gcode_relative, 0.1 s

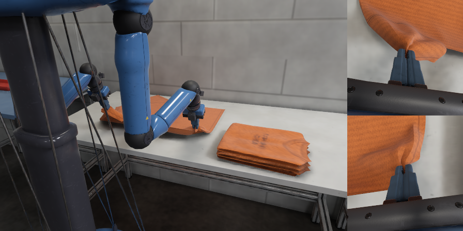R 440 -293 81, 38 2 -92, 6 -100 0, 4. L 368 159 151, 41 2 -91, 6 -100 0, 5. Base. Camera -589 -615 599, 85 36 -40, 38 -93 -3

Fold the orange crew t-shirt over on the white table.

T1 G91 G1 X4.6 Y-0.5 Z2.8 A0.1 B0.2 C0.0 S6.0
T2 G91 G1 X11.8 Y0.0 Z6.7 A0.0 B0.0 C0.0 S0.0
